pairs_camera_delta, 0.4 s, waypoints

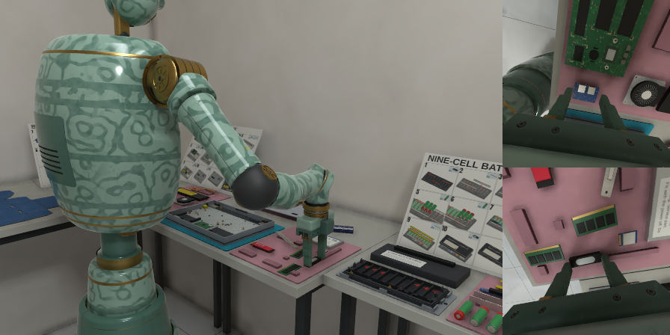R 168 239 1126, 0 98 21, 67 -16 73, 55. L -329 114 1526, 0 97 23, 70 -16 69, 51. Base. Camera 506, 1 -97 -22

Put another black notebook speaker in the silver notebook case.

R: position x=+0 y=-21 z=-3 rotation rx=+0.0 ry=-0.5 rz=-0.1 grip=-10
